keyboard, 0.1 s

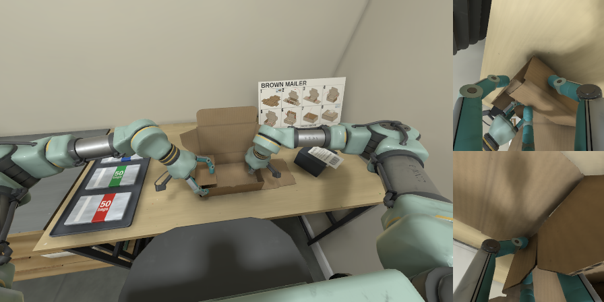R 111 513 406, -6 95 32, -99 0 -17, 2, tips 0 -9 142, -1 4 143, -13 3 146. L -81 452 297, 49 87 5, -85 46 26, 70, tips 0 45 146, 38 -22 146, -35 -21 146. Base. Camera 527, 0 72 70, 100 0 0

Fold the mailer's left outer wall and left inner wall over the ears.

R> x2 L> a1 r4 w1 q1 l3 x1
